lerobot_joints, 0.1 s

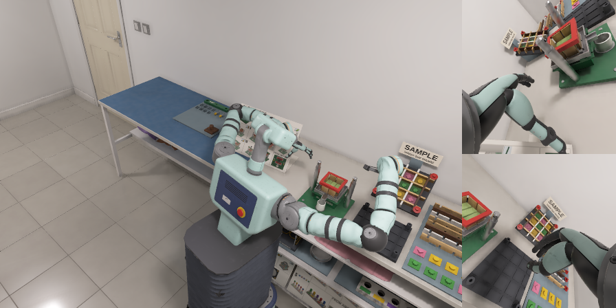R joints -7 107 52 105 130 -95 52, 458 -400 312, 0 0 -100, 100 8 0, 17, tips 13 24 105, 20 54 105, 5 54 105. L joints 107 64 -76 121 95 -71 66, 496 58 171, 5 3 -100, -75 66 -2, 81, tips 13 26 94, 18 -104 95, 4 -105 95. Torso joints 160. Base. Camera -713 -708 1240, 54 58 -61, 75 -66 3
{"right_j1.pos": -6.8, "right_j2.pos": 107.0, "right_j3.pos": 51.7, "right_j4.pos": 105.0, "right_j5.pos": 129.9, "right_j6.pos": -95.4, "right_j7.pos": 51.6, "right_grip.pos": 22, "right_thumb_x.pos": 13.0, "right_thumb_y.pos": 24.2, "right_thumb_z.pos": 104.5, "right_index_x.pos": 19.8, "right_index_y.pos": 54.3, "right_index_z.pos": 105.2, "right_middle_x.pos": 5.4, "right_middle_y.pos": 54.4, "right_middle_z.pos": 105.1, "left_j1.pos": 106.9, "left_j2.pos": 64.1, "left_j3.pos": -75.9, "left_j4.pos": 121.1, "left_j5.pos": 94.6, "left_j6.pos": -70.6, "left_j7.pos": 66.2, "left_grip.pos": 100, "left_thumb_x.pos": 12.9, "left_thumb_y.pos": 25.6, "left_thumb_z.pos": 94.3, "left_index_x.pos": 17.9, "left_index_y.pos": -104.2, "left_index_z.pos": 94.6, "left_middle_x.pos": 3.5, "left_middle_y.pos": -104.9, "left_middle_z.pos": 95.4, "t1.pos": 160.0, "forward.pos": 0.0, "left.pos": 0.0, "turn_left.pos": 0.0}

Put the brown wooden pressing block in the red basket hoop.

{"right_j1.pos": -6.8, "right_j2.pos": 107.0, "right_j3.pos": 51.6, "right_j4.pos": 105.0, "right_j5.pos": 129.9, "right_j6.pos": -95.4, "right_j7.pos": 51.6, "right_grip.pos": 22, "right_thumb_x.pos": 13.1, "right_thumb_y.pos": 24.0, "right_thumb_z.pos": 104.5, "right_index_x.pos": 19.7, "right_index_y.pos": 54.3, "right_index_z.pos": 105.3, "right_middle_x.pos": 5.4, "right_middle_y.pos": 54.4, "right_middle_z.pos": 105.1, "left_j1.pos": 105.4, "left_j2.pos": 66.6, "left_j3.pos": -76.3, "left_j4.pos": 122.8, "left_j5.pos": 93.5, "left_j6.pos": -70.3, "left_j7.pos": 67.3, "left_grip.pos": 100, "left_thumb_x.pos": 13.1, "left_thumb_y.pos": 25.8, "left_thumb_z.pos": 94.0, "left_index_x.pos": 18.0, "left_index_y.pos": -104.3, "left_index_z.pos": 94.7, "left_middle_x.pos": 3.6, "left_middle_y.pos": -104.9, "left_middle_z.pos": 95.3, "t1.pos": 160.0, "forward.pos": 0.0, "left.pos": -0.1, "turn_left.pos": 0.0}
